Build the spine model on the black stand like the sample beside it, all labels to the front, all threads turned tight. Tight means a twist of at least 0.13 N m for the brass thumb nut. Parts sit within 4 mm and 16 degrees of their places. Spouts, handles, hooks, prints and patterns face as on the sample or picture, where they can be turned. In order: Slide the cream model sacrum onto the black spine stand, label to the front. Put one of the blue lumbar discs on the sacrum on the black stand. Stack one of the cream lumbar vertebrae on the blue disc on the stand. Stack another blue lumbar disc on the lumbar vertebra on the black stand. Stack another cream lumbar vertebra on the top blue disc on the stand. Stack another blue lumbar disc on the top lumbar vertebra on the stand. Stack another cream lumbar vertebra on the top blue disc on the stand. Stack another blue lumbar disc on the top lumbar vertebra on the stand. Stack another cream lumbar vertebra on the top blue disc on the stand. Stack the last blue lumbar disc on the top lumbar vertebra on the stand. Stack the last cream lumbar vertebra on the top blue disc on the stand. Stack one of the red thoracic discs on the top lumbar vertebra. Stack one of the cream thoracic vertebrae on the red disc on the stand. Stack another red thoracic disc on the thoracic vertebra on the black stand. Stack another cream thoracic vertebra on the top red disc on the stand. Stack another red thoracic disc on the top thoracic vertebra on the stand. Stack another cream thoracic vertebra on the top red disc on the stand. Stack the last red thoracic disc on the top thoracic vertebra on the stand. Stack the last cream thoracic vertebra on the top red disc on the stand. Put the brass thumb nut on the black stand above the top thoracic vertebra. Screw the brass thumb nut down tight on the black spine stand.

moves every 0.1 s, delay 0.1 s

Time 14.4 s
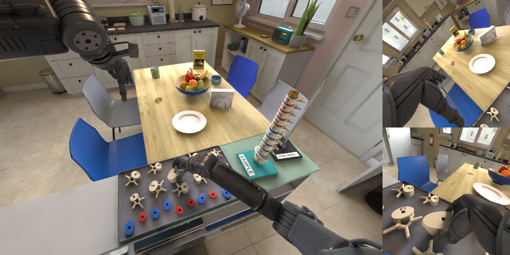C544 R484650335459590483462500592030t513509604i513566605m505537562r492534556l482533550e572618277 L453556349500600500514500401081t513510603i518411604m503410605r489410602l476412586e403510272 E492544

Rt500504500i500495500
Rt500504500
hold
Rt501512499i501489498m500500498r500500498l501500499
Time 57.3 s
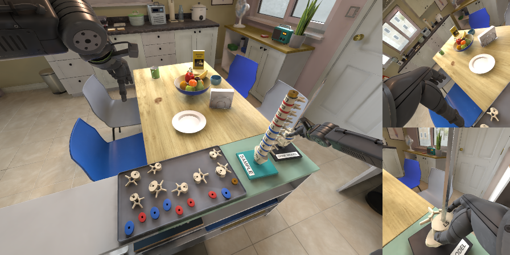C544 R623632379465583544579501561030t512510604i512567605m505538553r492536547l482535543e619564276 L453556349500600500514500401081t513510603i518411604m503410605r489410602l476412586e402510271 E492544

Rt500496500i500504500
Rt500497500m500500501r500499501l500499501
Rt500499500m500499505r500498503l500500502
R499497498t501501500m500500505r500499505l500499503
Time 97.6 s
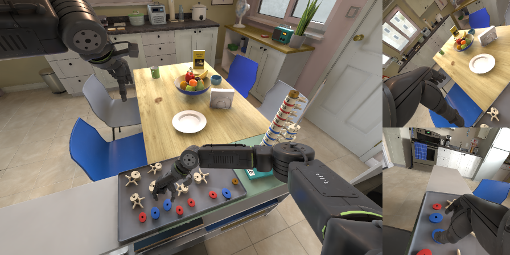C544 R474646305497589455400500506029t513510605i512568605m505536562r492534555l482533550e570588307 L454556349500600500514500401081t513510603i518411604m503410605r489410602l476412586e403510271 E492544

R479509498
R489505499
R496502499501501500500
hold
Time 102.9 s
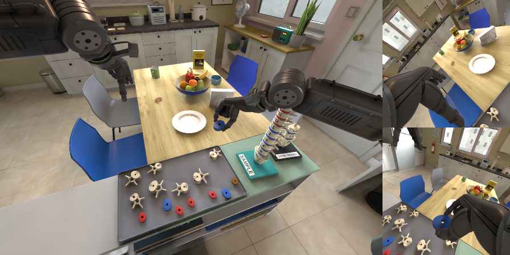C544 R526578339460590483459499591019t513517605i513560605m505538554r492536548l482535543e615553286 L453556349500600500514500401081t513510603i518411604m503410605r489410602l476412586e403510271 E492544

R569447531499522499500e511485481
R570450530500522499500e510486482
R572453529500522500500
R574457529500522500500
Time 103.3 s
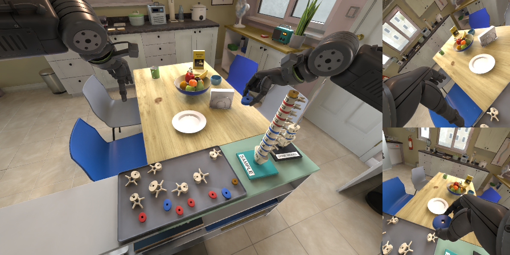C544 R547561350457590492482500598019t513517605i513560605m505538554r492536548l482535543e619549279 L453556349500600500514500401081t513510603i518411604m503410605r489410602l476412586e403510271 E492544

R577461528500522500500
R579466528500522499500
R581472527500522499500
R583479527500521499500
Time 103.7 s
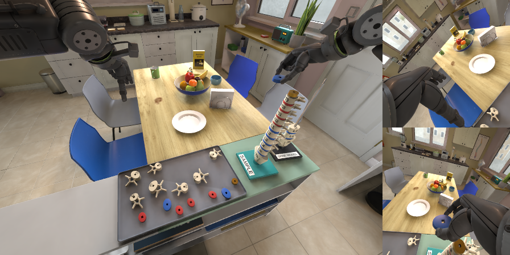C544 R571549360456590503506500600019t513517605i513560605m505538554r492536548l482535543e620546276 L453556349500600500514500401081t513510603i518411604m503410605r489410602l476412586e403510272 E492544

R584489527500520499500
R585498527500519499500
R581510526500517499500e497496505
R576519525500515499500e496498507
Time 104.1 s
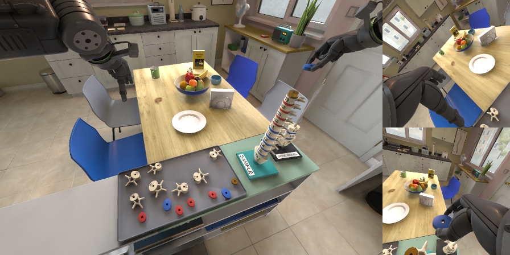C544 R598546369458590512527500596019t513517605i513561605m505538554r492536548l482535543e620545276 L453556349500600500514500401081t513510603i518411604m503410605r489410602l476412586e403510272 E492544

R565525522500511499500
R552527519500508499500
R537525514500505499500
R526521511
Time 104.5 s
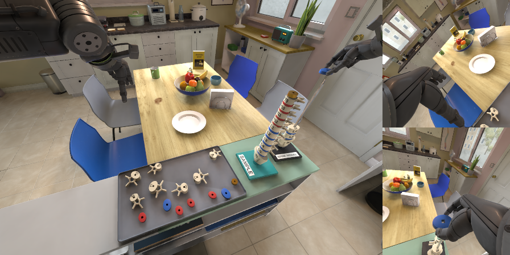C544 R618554376459590516538501592019t513517605i513561605m505538554r492536548l482535543e619545279 L453557349500600500514500401081t513510603i518411604m503410605r489410602l476412586e402510272 E492544

R515513506
hold
R502502500t501507499i501494499m500500499l500500499
Rt501504499i500496500m500500501l501500500
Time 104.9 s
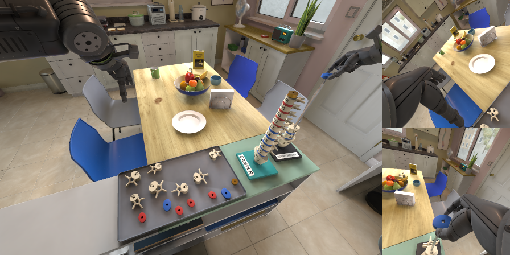C544 R623558379460590517540500592019t513517605i513561605m505538554r492536548l482535543e617546281 L453557349500600500514500401081t513510603i518411604m503410605r489410602l476412586e402510271 E492544

Ri500497500r500499501l501499501
Rm500499502r500499502l501499502
Rt500503499m500499502l500499502
hold
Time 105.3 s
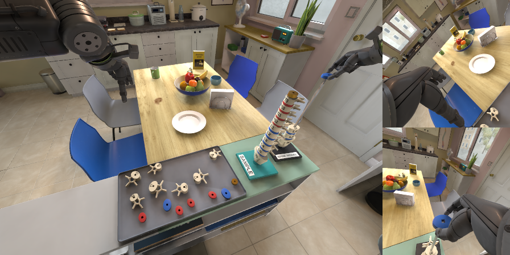C544 R623558379460590517540500592020t514517604i513561605m505537555r492535549l482534544e617546281 L453557349500600500514500401081t513510603i518411604m503410605r489410602l476412586e402510271 E492544

R498498498
R497498498
Rt499504500i500495499m500500501r500500501
hold
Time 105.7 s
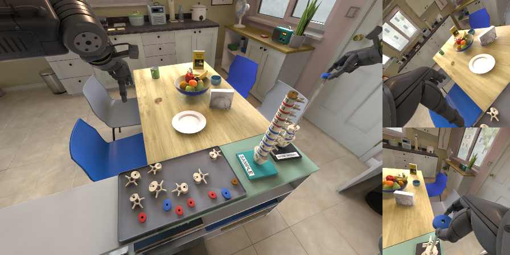C544 R623558379460590517540500592020t514517604i513561605m505536556r492535550l482534545e617546281 L453557349500600500514500401081t513510603i518411604m503410605r489410602l476412586e402510271 E492544

hold
hold
R499501498500498499500
R498503498500496498500
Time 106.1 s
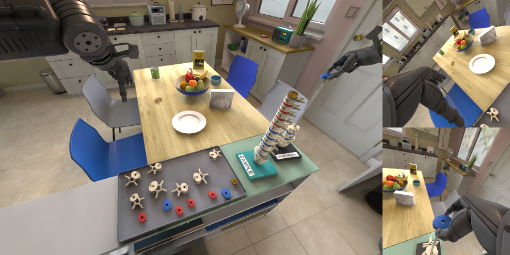C544 R623558379460590517540500592020t513516604i512561605m505536557r492535550l482534545e617546281 L453557349500600500514500401081t513510603i518411604m503410605r489410602l476412586e402510271 E492544

R498506498
R498508498500497499500
R499510498
R499511499
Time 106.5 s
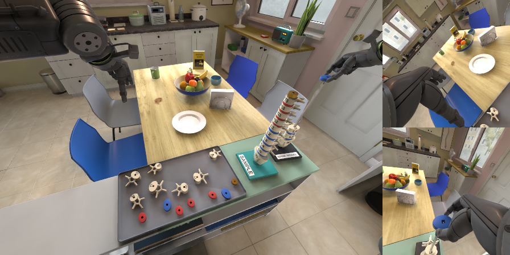C544 R623560378461591515536500593020t513516604i512561605m505536557r492535550l482534545e618547281 L453557349500600500514500401081t513510603i518411604m503410605r489410602l476412586e402510271 E492544

R499513499
R499515498
R499521498
R499527498
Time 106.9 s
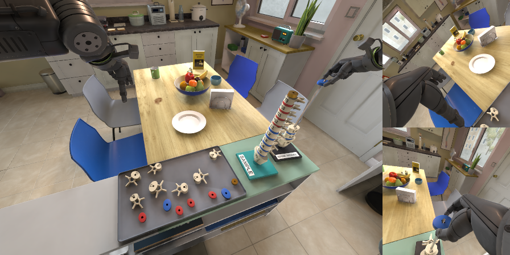C544 R623565379461591515536500593020t513516604i512561605m505536557r492535550l482534545e618548280 L453557349500600500514500401081t513510603i518411604m503410605r489410602l476412586e402510271 E492544

R499539498
R499550498
R499560498
R500566498
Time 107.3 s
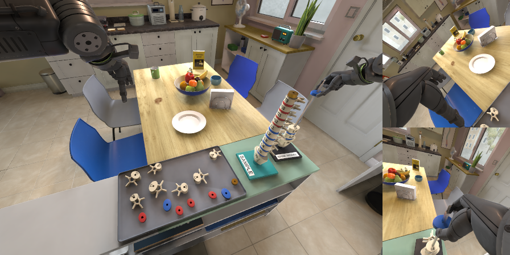C544 R623578379461591515536500593019t513517604i512561605m505536557r492535551l482534545e620552277 L453557349500600500514500401081t513510603i518411604m503410605r489410602l476412586e402510271 E492544

R499568498t500505499i501494499
R499568498t500506499i501493499m500500499
R499565498t500507499i501492499m500501499r500500499
R499559498t500508499m500501498r500501498l500501499e496513507
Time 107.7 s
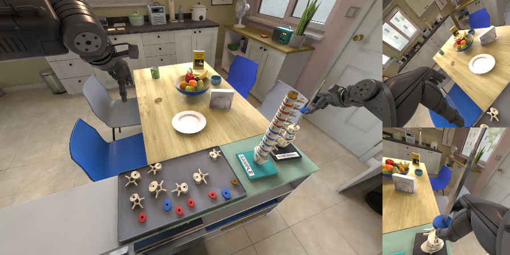C544 R623599379461591515536500593019t513517604i512561605m505537557r492535550l482534545e620557275 L453557349500600500514500401081t513510603i518411604m503410605r489410602l476412586e402510271 E492544

R499548498t500509498i501491498e495512506
R499537498i502490498m500500498r500501498l500501498
R500527498m500500498
R499520498t500505499i501494499m500500499
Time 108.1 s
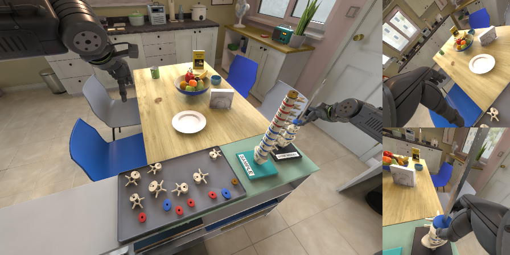C544 R623615378461591515536500593019t513518604i513561605m505537554r492536548l482535544e619561277 L453556349500600500514500401081t513510603i518411604m503410605r489410602l476412586e402510271 E492544

R499512499t500501500i500498500l500500501
R499506499t500499500i499500500m500500501r500500501
Rt500499500i499501500
Rt500498500i500502500m500500501
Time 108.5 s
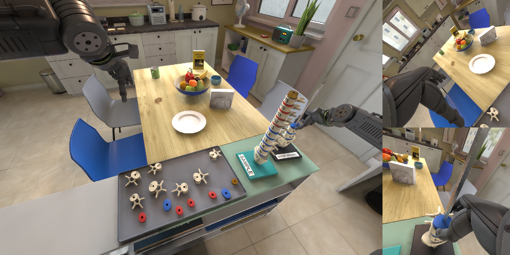C544 R623619379461591515536500593021t512516604i512562605m505537554r492536548l481535544e619563278 L453556349500600500514500401081t513510603i518411604m503410605r489410602l476412586e402510271 E492544

Rt500498500i500502500
R499499498t500496500i500504500m500500502r500499501l500499501
Rm500499504r500498503l500500501
Rt500497500m500500505r500500503l501498503
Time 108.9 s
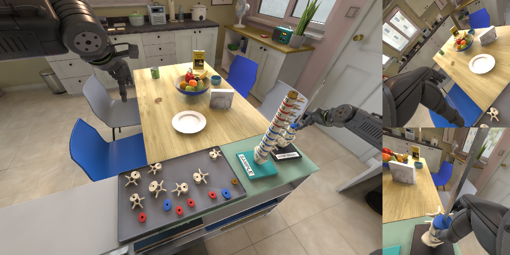C544 R623619379461591515536500593025t512513604i512565605m505537556r492535549l481535545e618564278 L453556349500600500514500401081t513510603i518411604m503410605r489410602l476412586e402510271 E492544

R500497498m500500505r499501503l500499502
R502488498r499500503l500500502
R504477496500499499500t500498500i500502500m500500502r500500502l500500501
R510462489500496498500t500493500i500508500l500500501
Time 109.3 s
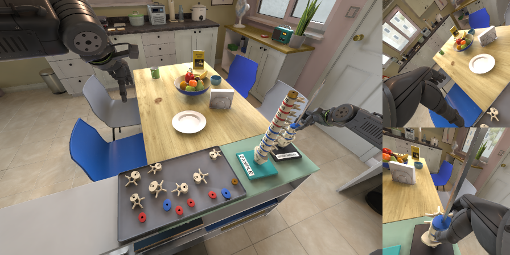C544 R623618378461591515536500593028t512511604i512567605m505537561r491535553l481534547e619563278 L453556349500600500514500401081t513510603i518411604m503410605r489410602l476412586e402510271 E492544

R516453478500492496500i501507500r500499501l500500501
R521459459500488493500i501505500r500499501l500500501
R521473441500485490500t500497500m500500501r500499501l501499502
R513495427500485487500
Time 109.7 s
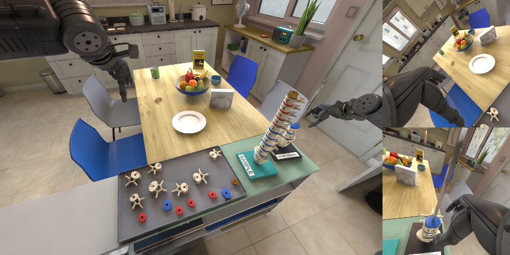C544 R629606371465593512528498596038t512505604i513574605m505537562r492534555l481534549e622559272 L453557349500600500514500401081t513510603i518411604m503410605r489410602l476412586e402510271 E492544

R502514422501486485500e518476431
R485529423502488483500e512477434
R472537428502489483500
R463537440502491486500
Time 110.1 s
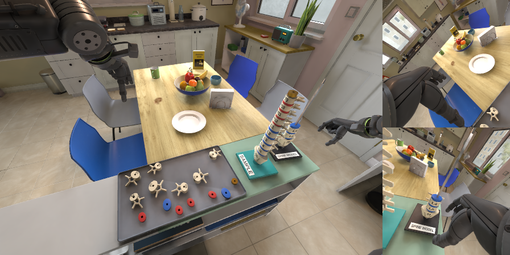C544 R630609348480598510513493599039t512504604i513574606m505537563r492534555l482533550e628551251 L453556349500600500514500401081t513510603i518411604m503410605r489410602l476412586e402510272 E492544

R460533451502492489500
R458530461501493492500
R456528466501494493500
R452526469500494493500
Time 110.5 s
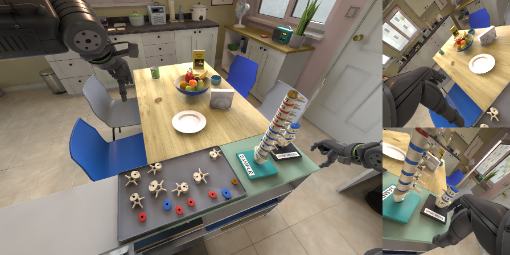C544 R619620333492599511504490599039t512504604i513574606m505537563r492534555l482533550e629545240 L453556349500600500514500401081t513510603i518411604m503410605r489410602l476412586e403510272 E492544

R448526471500494493500
R440526473500494493500
R431527475500494492500
R423525478499495493500
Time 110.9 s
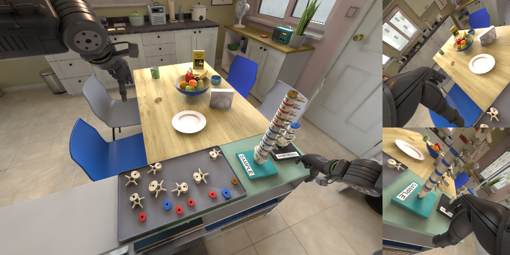C544 R603629324500600510497490599039t512504604i513574606m505537563r492534555l482533550e629548237 L453556349500600500514500401081t513510603i518411604m503410605r489410602l476412586e403510272 E492544

R418523482499495493500
R416520485498495495500
R415518488497495496500
R414516491495496498500e478529583
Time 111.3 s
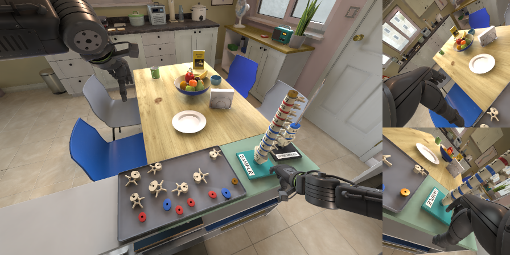C544 R578637318507599508491492599039t512504604i513574606m505537563r492534555l482533550e629555249 L453556349500600500514500401081t513510603i518411604m503410605r489410602l476412586e403510272 E492544

R414514493494496499500e465530589
R413512495493497501500e455530588
R413510497493497502500e446529583
R412509498493497503500e439529575
